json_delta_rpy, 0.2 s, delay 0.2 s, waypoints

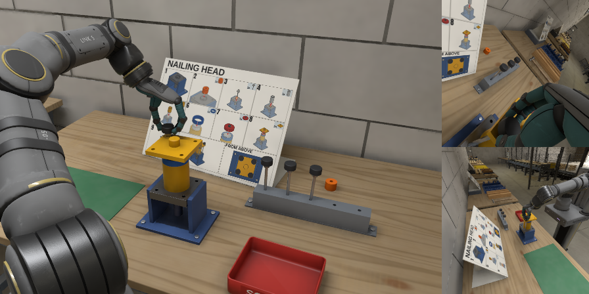R 529 144 224, 0 0 -100, 14 -99 0, 23, tips 13 21 105, 20 56 105, 5 56 105. Base. Camera -174 -268 605, 82 33 -47, 38 -92 0

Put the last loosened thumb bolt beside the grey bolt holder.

{"arm": {"position": {"x": -1.0, "y": -0.7, "z": -0.1}, "rotation": {"roll": 0.2, "pitch": 0.1, "yaw": 57.2}, "grip": 0.07, "thumb": {"thumb_x": 0.5, "thumb_y": 20.1, "thumb_z": -6.2}, "index": {"index_x": -0.8, "index_y": -10.3, "index_z": -2.4}, "middle": {"middle_x": 0.0, "middle_y": -10.0, "middle_z": -4.0}}}
